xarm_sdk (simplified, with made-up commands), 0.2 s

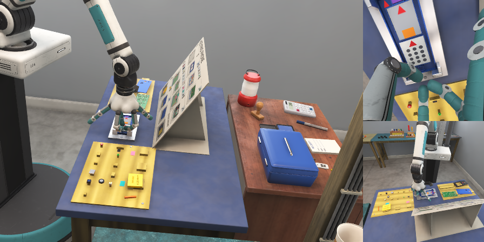R 539 -55 35, -1 2 -100, 60 -80 -3, 13, tips 0 -15 133, 111 -36 131, 8 12 133, -9 12 133, -113 -36 129. Base. Camera 1024 -1135 786, -21 84 -51, 94 31 12
arm.set_servo_cartesian([538.6, -55.3, 35.2, -178.4, -0.2, 36.6])
arm.set_gripper_position(72)
arm.move_thumb(0.0, -15.0, 133.2)
arm.move_index(111.2, -36.1, 130.8)
arm.move_middle(8.4, 11.9, 133.0)
arm.move_ring(-8.7, 11.7, 132.6)
arm.move_little(-112.5, -36.4, 129.2)
base.move(0.0, 0.0, 0.0)

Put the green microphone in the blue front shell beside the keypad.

arm.set_servo_cartesian([554.7, -102.3, 35.4, -179.1, -0.2, 47.1])
arm.set_gripper_position(73)
arm.move_thumb(0.0, -15.1, 133.2)
arm.move_index(113.2, -37.1, 128.7)
arm.move_middle(8.4, 12.1, 133.0)
arm.move_ring(-8.7, 11.9, 132.6)
arm.move_little(-112.3, -36.8, 129.4)
